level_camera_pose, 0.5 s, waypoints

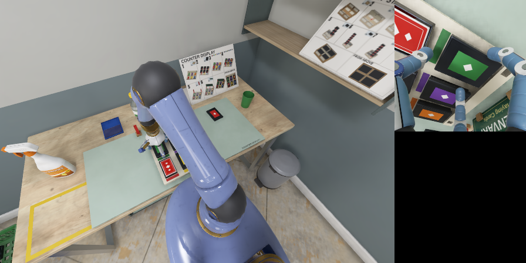R -199 718 421, 0 100 2, -48 -2 88, 89, tips 0 -53 147, 45 26 147, -46 26 147. Base. Camera 780, 0 81 59, 100 0 0
R450680355500600502452498588089t500500500i500500500m500500500 B500500500

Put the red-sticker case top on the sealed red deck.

R485679383499600501449499586093t500498500i502501500m498501500
